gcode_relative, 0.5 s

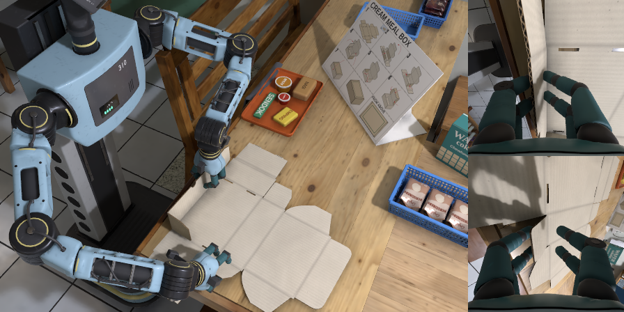R 550 -212 47, 7 65 -75, 8 75 66, 31, tips 19 -24 131, 19 23 131, -19 23 131, -19 -24 131. L 388 19 35, -6 1 -100, 99 -10 -6, 0, tips 18 1 128, 19 -11 129, -19 -11 130, -19 2 129. Base. Camera 850 -695 1139, -30 57 -76, 88 48 1

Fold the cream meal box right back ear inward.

T1 G91 G1 X6.5 Y61.8 Z6.9 A-19.6 B1.7 C-0.6 S29.5
T1 M100 (thumb) -0.1 1.3 0.2
T1 M100 (ring) 0.0 1.3 -0.8
T2 G91 G1 X0.0 Y0.0 Z0.0 A-0.1 B-0.2 C-0.4 S0.0
T2 M100 (thumb) 1.4 0.3 1.1
